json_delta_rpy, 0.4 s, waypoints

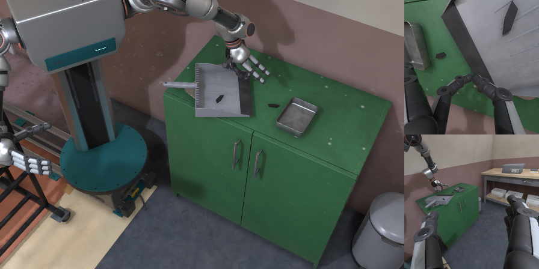R 567 -229 1112, 27 95 -16, 96 -28 -1, 126, tips 0 -75 145, 23 74 147, 0 74 147, -23 74 147. L 384 537 889, 24 21 -95, -84 -45 -31, 0, tips 0 9 145, 23 -102 130, 0 -5 147, -23 -99 132. Base. Camera 1496 -212 2180, -56 29 -78, 46 89 0

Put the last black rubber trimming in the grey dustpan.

{"right": {"position": {"x": 0.4, "y": 0.0, "z": -0.2}}, "left": {"position": {"x": 24.5, "y": 13.2, "z": 1.7}, "rotation": {"roll": -7.7, "pitch": 0.4, "yaw": 25.5}, "grip": 0.18, "thumb": {"thumb_x": 0.0, "thumb_y": 11.7, "thumb_z": -0.1}, "middle": {"middle_x": 0.0, "middle_y": -13.8, "middle_z": -0.3}, "ring": {"ring_x": 0.0, "ring_y": -4.0, "ring_z": -3.0}}, "base": {"forward": 0.1, "left": 0.0, "turn_left": 0.0}}
